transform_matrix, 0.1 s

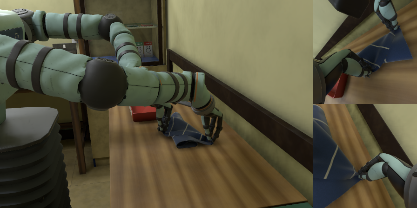R 655 -94 820, 0 0 -100, 87 50 0, 0, tips 12 32 105, 20 38 104, 4 40 106. L 526 -11 827, 0 0 -100, -81 -59 0, 0, tips 12 -32 105, 19 -39 105, 2 -39 106. Base. Camera 389 -828 1191, 13 94 -32, 99 -15 -3
right matrix: -0.499 0.866 -0.001 0.655 0.866 0.499 -0.003 -0.094 -0.003 -0.002 -1.000 0.820; gripper: 0.000; thumb: 0.012 0.032 0.105; index: 0.020 0.038 0.104; middle: 0.004 0.040 0.106
left matrix: 0.589 -0.808 0.004 0.526 -0.808 -0.589 0.002 -0.011 0.000 -0.004 -1.000 0.827; gripper: 0.000; thumb: 0.012 -0.032 0.105; index: 0.019 -0.039 0.105; middle: 0.002 -0.039 0.106
base: 0.000 0.000 0.000

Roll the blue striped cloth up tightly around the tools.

right matrix: -0.500 0.866 0.000 0.655 0.866 0.500 -0.004 -0.094 -0.003 -0.002 -1.000 0.820; thumb: 0.014 0.050 0.098; index: 0.016 0.029 0.100; middle: 0.004 0.033 0.102
left matrix: 0.521 -0.853 0.003 0.531 -0.853 -0.521 0.003 -0.009 -0.001 -0.004 -1.000 0.835; thumb: 0.014 -0.050 0.098; index: 0.017 -0.031 0.100; middle: 0.004 -0.033 0.102
